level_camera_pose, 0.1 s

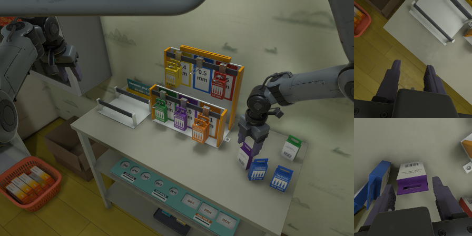R 251 649 600, 0 100 0, -48 0 88, 62. L -366 432 729, 1 94 34, 100 0 -2, 40. Base. Camera 753, -1 65 76, 100 1 0
R563662400500600500452500588062 L409608432501594534600500498040 B500500500

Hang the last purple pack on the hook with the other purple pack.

R563669400500600500453500588058
